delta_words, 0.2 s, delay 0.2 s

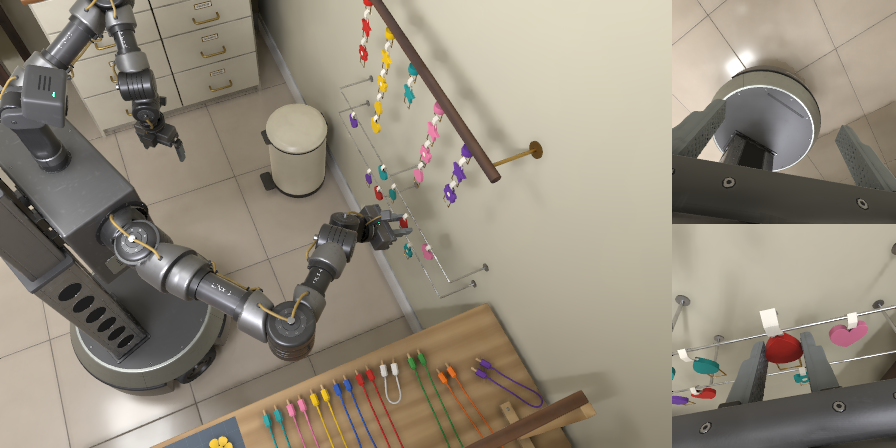R 229 1233 660, 81 47 35, 40 0 -92, 33. L -469 1340 956, 0 100 0, 93 0 -36, 110. Base. Camera 2085, 4 88 47, 100 -4 0

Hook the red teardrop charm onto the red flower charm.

R left 40 up 40 away 90 tipaway 0 close 1 L right 0 B500500500
